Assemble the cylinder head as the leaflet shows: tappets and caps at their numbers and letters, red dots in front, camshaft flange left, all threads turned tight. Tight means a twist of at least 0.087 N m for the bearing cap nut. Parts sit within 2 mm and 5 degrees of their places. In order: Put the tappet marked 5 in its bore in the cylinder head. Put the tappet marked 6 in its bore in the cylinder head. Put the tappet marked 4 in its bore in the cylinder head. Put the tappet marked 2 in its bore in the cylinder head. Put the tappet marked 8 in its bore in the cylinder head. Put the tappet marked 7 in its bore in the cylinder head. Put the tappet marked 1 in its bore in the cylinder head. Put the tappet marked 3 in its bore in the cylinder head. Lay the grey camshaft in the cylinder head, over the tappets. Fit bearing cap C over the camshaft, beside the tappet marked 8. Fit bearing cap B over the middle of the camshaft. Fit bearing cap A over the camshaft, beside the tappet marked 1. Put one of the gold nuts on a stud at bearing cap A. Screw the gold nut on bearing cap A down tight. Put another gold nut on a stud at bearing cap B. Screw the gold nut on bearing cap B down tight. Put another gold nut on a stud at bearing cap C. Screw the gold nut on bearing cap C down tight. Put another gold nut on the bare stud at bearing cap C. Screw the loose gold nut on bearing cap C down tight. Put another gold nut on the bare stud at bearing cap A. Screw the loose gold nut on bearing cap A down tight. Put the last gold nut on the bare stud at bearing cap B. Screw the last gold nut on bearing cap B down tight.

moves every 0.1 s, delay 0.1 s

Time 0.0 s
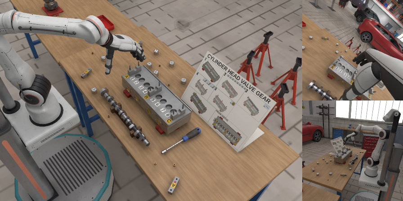C549 R467716493500600500575500566136t521485675i530648677m506649678r482650673l460647646e343654473

hold
Ri499500500m500498500
Ri497500500m500473498r500485502l500497502
Ri494500500m501437479r501441491l502469509
Ri493500499m502422446r502416458l509424494
Rm503443439r503428424l511413455
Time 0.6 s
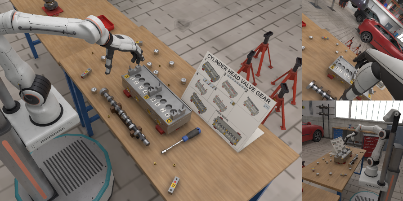C549 R467716493500600500575500566119t521485675i525648677m506602667r483610671l461628653e343654473

Rm502476455r501466433l506444432
Rm501495482r501493463l502483451
R500500500m500498491r501500491l501500480
Ri499501500m500499494r501500497l501501493
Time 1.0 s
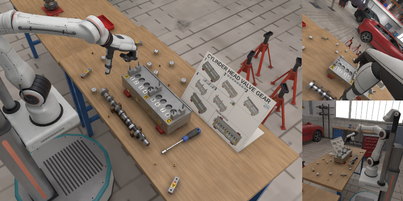C549 R467716493500600500576500566097t521484675i522643678m509562611r485557596l469554591e343654473

R500499500t500506501i499496500
R500497500t500511501i500490500
R500496500t500513501i500488500
Rt500513500i500489500
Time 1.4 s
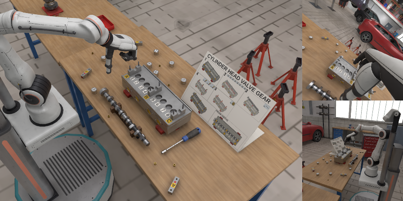C549 R467716493500600500575500566084t522493676i521635678m509561606r486557594l470555585e343654473

Rt500513500i500488500
Rt500513500i500488500
Rt500513500i500489500
Rt500512500i500488500
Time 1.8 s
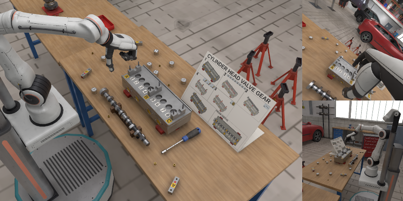C549 R467715493500600500575500566061t522509677i521621678m509561606r486557594l470555585e343654473

Rt500511500i500488500
Rt500510500i500488500
Rt500510500i500495500
Rt500509500i500495500
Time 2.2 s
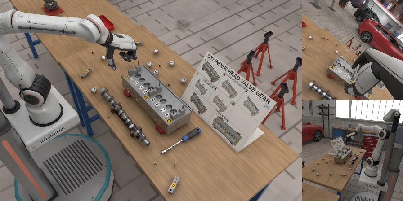C549 R467715493500600500575500566040t522522677i522606678m509561606r486557594l470555585e343654473

Rt500502500i500495499m500501499
R500504500i500499500m500501500e500504500
R500511500t500503500i500498500e500511500
R500519500t501512498i501490498m500500498r500501498l500501498e500518500
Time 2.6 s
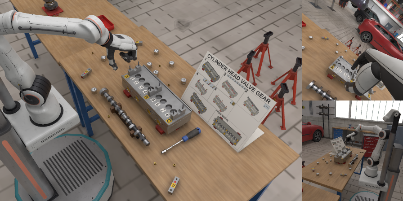C549 R467717493500600500575500566035t522526677i522604678m509562605r486557594l470555585e343655473

R500524500t500501500i500499500m500499500r500501500l500501500e500521500
R500526500t500502500i500498500m500500501e500521500
R500522500t499496501i499505501r500500501l501500501e500520500
R500516499e500520500
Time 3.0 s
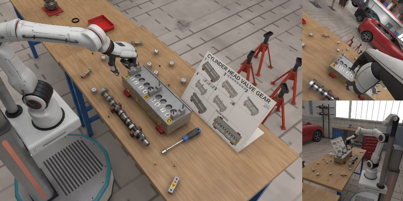C549 R467727493500600500575500566028t522531676i522601678m509561605r486558593l469556585e343663473

R500508499e500516500
hold
hold
hold
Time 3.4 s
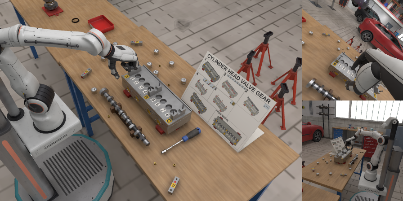C549 R467731493500600500575500566030t521531677i522602678m509562606r486558593l470556585e343669473

hold
R501500501
R507500504
R516501508499501499500
R528502514498501498500
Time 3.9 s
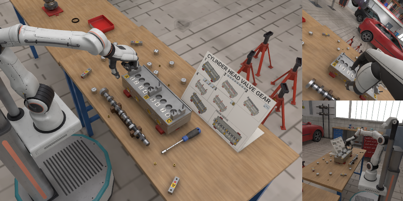C549 R469731494500600500575500566030t521531677i522602678m509562606r486557593l470556585e344669473

R536502519498501498500
R543502522498501498500
R545501523498501497500
R546501523497502496500
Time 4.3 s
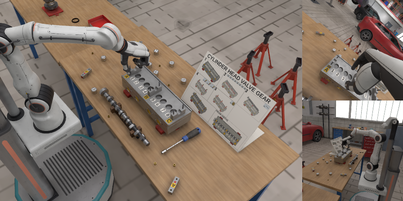C549 R484731501501600497577501564030t521530677i522602678m509562606r486557593l470556585e358667472

R545502523498502496500
R545502524498501496500
R545501523498501496500
R545501522498502495500
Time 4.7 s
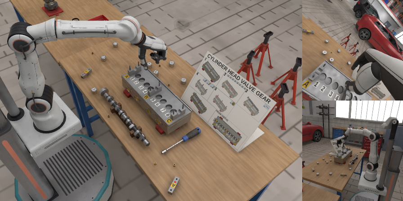C549 R504733511504600492578502563030t521530677i522602678m509562606r486557593l470556585e377667474

R545501522498502495500
R545501523498501496500
R545501523498501496500
R545502523498501496500
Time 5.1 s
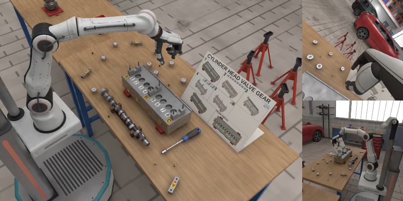C549 R525733521507599488580502561030t521530677i522602678m509562606r486557593l470556585e397672480

R543503521498501496500
R536511518498501496500
R526521513499501496500
R513533507
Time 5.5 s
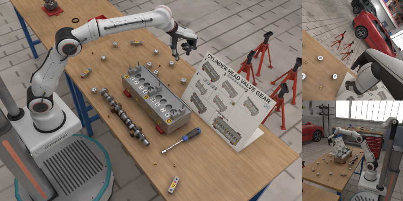C549 R543736531510598484581502559030t521530677i522602678m509562606r486557593l470556585e415683487

R504543502500500498500
R499550500
R499550499
R498547499
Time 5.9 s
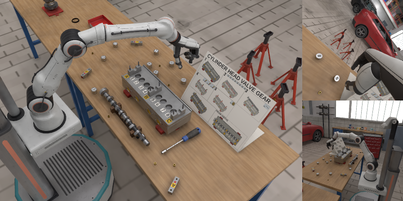C549 R547755533511598483581501559030t521530677i522602678m509562606r486557593l470556585e418685489

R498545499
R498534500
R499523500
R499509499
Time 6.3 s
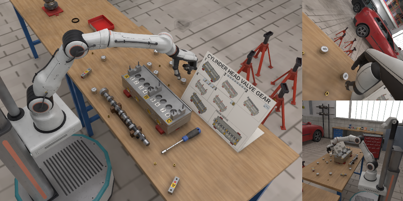C549 R547774533511598483581501559030t521530677i522602678m509562606r486557593l470556585e420687489

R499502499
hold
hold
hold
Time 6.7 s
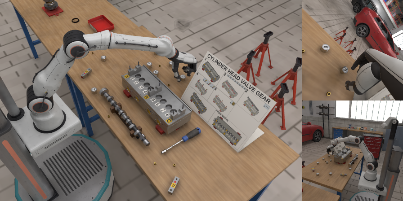C549 R547777532512598483581500559030t521530677i522602678m509562606r486557593l470556585e420687489

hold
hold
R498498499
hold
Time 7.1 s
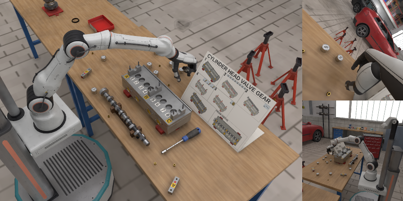C549 R547777532512598483581500559030t521530677i522602678m509562606r486557593l470556585e420687489

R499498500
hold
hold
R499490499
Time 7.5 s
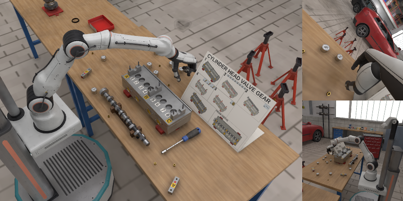C549 R547776532512598483581500559030t521530677i522602678m509562606r486557593l470556585e420687489

R499480499
R499467500
R499458500
R499450500
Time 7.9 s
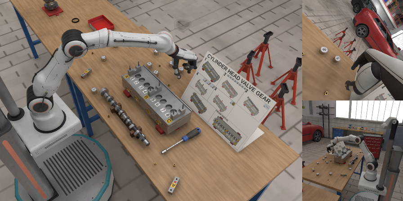C549 R547768532512598483581500559030t521530677i522602678m509562606r486557593l470556585e418686489

R500449499
R500452500
R499457500
R499469503
